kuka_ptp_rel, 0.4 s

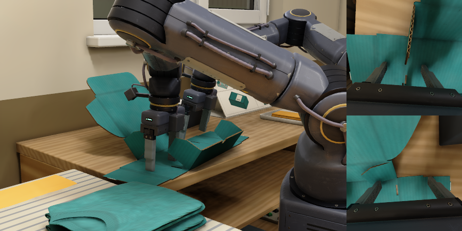R joints 24 60 61 99 -82 72 63, 515 -99 28, 21 1 -98, 4 -100 0, 110. L joints 30 52 58 108 -71 70 63, 448 141 15, 5 0 -100, 3 -100 0, 80. Torso joints 441. Base. Camera -134 952 326, 55 -81 -20, -83 -56 1

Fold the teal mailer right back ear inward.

R: PTP_REL {A1 -0.79, A2 -3.55, A3 1.93, A4 9.80, A5 -2.64, A6 -1.15, A7 10.27}
R: GRIP(70.0)
L: PTP_REL {A1 0.10, A2 -0.67, A3 0.68, A4 -0.08, A5 0.78, A6 0.43, A7 -0.34}
L: GRIP(40.0)
